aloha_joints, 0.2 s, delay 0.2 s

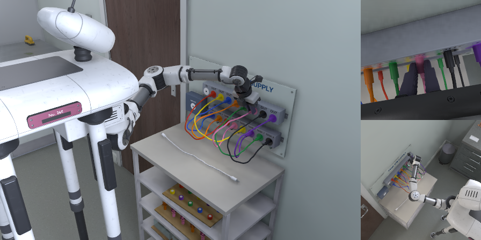R joints -31 105 82 93 -78 -83 -64, 856 -160 271, 51 0 -86, 0 -100 0, 13. Torso joints 654. Base. Camera -256 -932 924, 59 66 -47, 75 -66 0
[-0.537, 1.835, 1.438, 1.623, -1.364, -1.445, -1.123, 0.12, 0.654, 0.000, 0.000, 0.000]

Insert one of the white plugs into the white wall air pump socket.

[-0.542, 1.841, 1.428, 1.633, -1.377, -1.457, -1.126, 0.25, 0.654, 0.000, 0.000, 0.000]
